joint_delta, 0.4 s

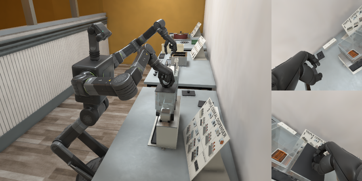R joints 105 28 -74 111 67 -102 78, 471 -63 381, 4 -1 -100, 100 -4 4, 15, tips 15 31 124, 24 61 125, 7 62 125, -10 43 56, -22 41 51. L joints 121 71 -79 95 91 -98 23, 440 404 452, -12 -2 -99, -99 3 12, 23, tips 15 -27 124, 24 -66 125, 6 -66 125, -10 -40 66, -22 -39 60. Torso joints 261. Base. Camera 592 -1166 831, -24 88 -40, 97 25 -4

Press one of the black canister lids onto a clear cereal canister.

R488503480512487512512485t501512496i499494498m500493497r500500500l501499501 L499498500498499500499500t500500500i500500500m500500500l500500500 B500500500
